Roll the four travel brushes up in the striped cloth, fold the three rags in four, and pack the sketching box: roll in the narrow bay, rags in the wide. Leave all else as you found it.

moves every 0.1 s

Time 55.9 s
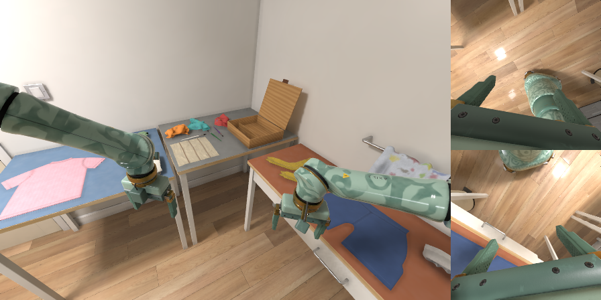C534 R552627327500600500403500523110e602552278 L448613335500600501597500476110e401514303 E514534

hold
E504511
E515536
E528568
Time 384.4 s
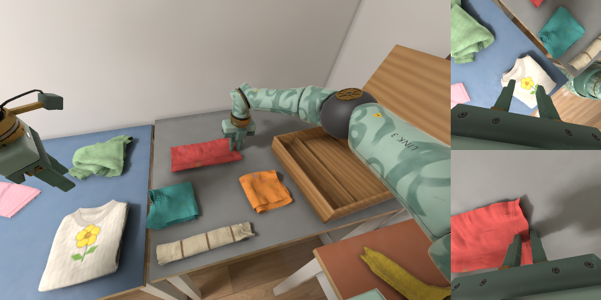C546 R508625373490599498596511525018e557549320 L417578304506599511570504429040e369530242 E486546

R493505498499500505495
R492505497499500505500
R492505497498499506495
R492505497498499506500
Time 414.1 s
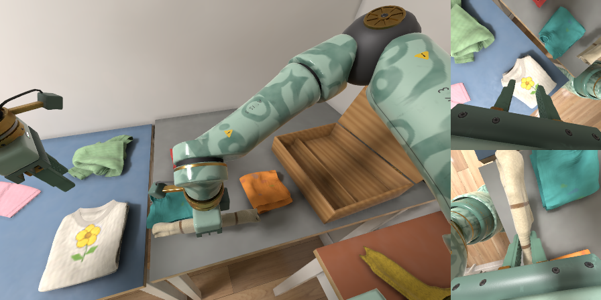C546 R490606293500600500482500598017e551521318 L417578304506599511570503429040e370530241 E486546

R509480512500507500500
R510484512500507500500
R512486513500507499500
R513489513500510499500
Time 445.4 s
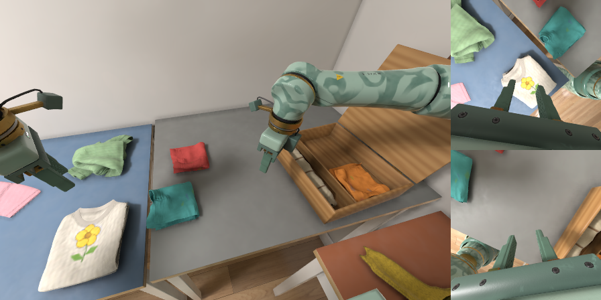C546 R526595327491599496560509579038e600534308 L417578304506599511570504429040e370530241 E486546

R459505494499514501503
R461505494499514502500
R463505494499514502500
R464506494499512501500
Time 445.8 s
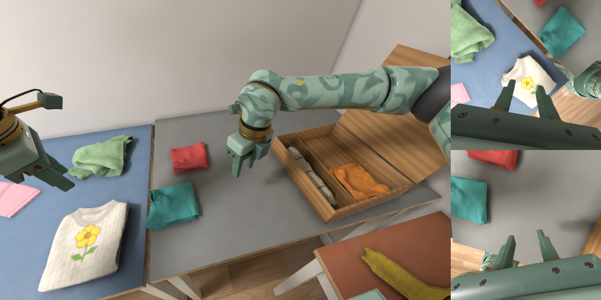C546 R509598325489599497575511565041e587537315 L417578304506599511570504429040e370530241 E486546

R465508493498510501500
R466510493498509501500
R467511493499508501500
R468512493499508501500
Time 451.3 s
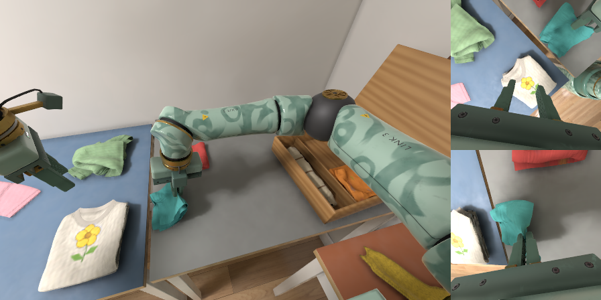C546 R467609315485599494592517535004e548549319 L417578304506599511570503429040e370530241 E486546

R503469500502497497500
R505472501502497496500
R507474502502497496500
R508475502501497496500
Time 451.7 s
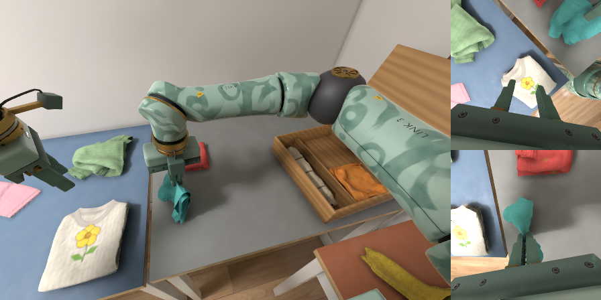C546 R468597315490599497591511540004e547539320 L417578304506599511570503429040e370530241 E486546

R511476503501495497500
R516477505502493497500
R523477506502491497500
R529477507501491497500
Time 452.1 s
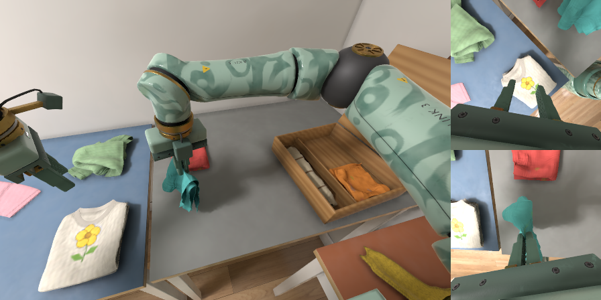C546 R475587317495600498587506549004e551531319 L417578304506599511570503429040e370530241 E486546

R533480509501491497500
R536482510501491497500
R537485510501491497500
R537489509501491497500
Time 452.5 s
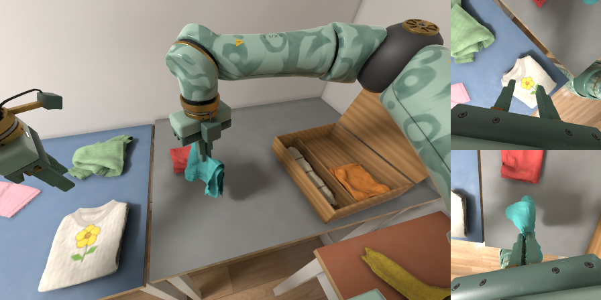C546 R490579321498600499580502560004e563524319 L417578304506599511570503429040e370530241 E486546

R535493509501489498500
R536494510501488499500
R538496510500487500500
R538496510500487500500
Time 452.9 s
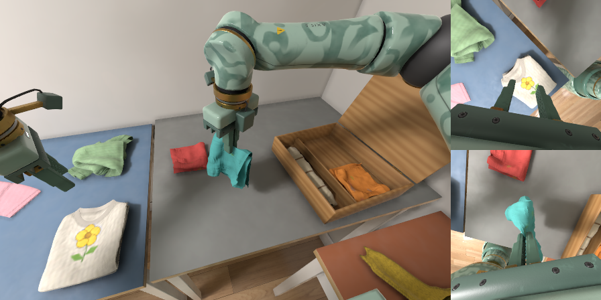C546 R505577325499600500569500572004e577521316 L417578304506599511570503429040e370530241 E486546

R539496510500487499500
R540496510500487499500
R541496511500487499500
R542497511500488499500
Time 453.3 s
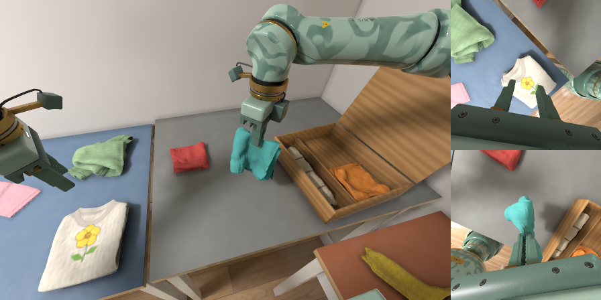C546 R521576330500600500554500584004e592521311 L417578304506599511570503429040e370530241 E486546

R542497511500488500500
R542498511500487500500
R541498511500487499500
R540498511500487499500
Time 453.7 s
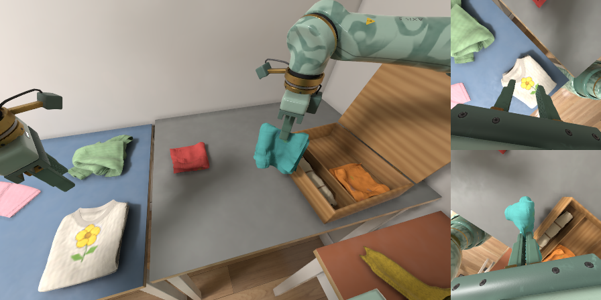C546 R538575335499600500538500593004e604521303 L417578304506599511570503429040e370530241 E486546

R540498510500487499500
R538499510500487499500
R537499510500487499500
R536499509500487500500
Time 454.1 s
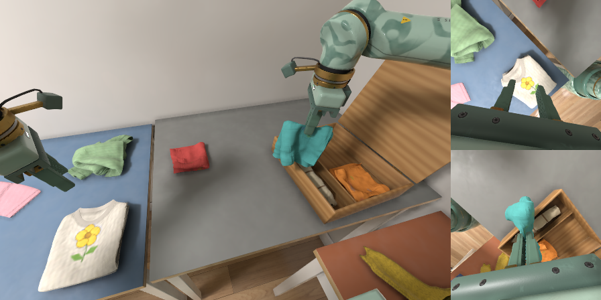C546 R554574339500600500520500598004e613523296 L417578304506599511570503429040e370530241 E486546

R535500509500489500500
R535500509500490499500
R535501509500491499500
R535502509501491500500
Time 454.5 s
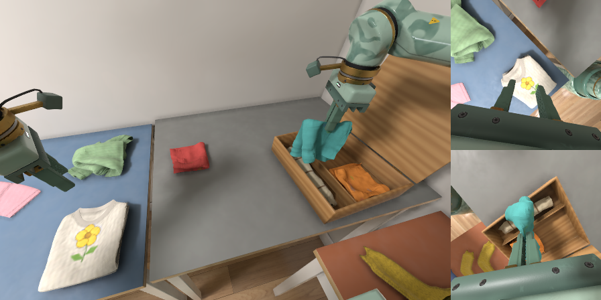C546 R569575343500600500505501600004e619525290 L417578304506599511570503429040e370530241 E486546

R536503508500491500500
R535503508500490499500
R533503509500490499500
R531504508500491499500
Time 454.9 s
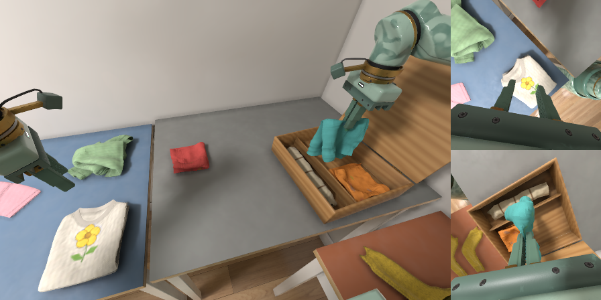C546 R583576347499600500491500600004e622527286 L417578304506599511570503429040e370530241 E486546

R528505507500491499500
R525505506500491500500
R520505505500491500500
R516506504500491500500
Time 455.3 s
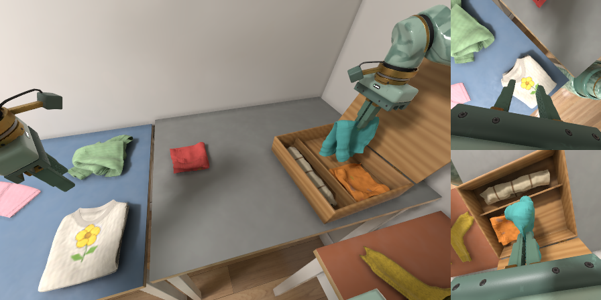C546 R594578350499600499478500598004e624529284 L417578304506599511570504429040e370530241 E486546

R512507503501494499500
R509509502501496499500
R507511501
R506513502500498500500
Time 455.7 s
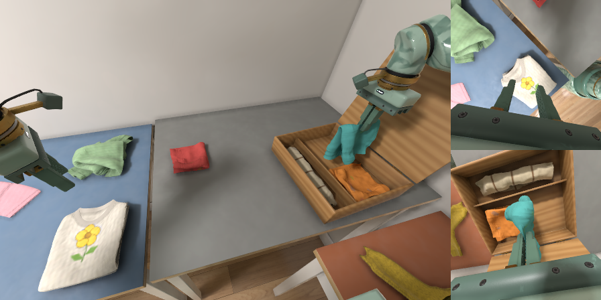C546 R598582351500600500471500596004e625530283 L417578304506599511570504429040e370530241 E486546

R505515501500498500500
R503515501500497500500
R501510500
hold
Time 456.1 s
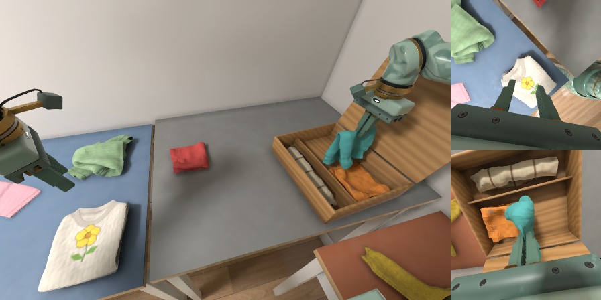C546 R600588352500600500468500595004e625532284 L417578304506599511570504429040e370530241 E486546

hold
hold
hold
hold
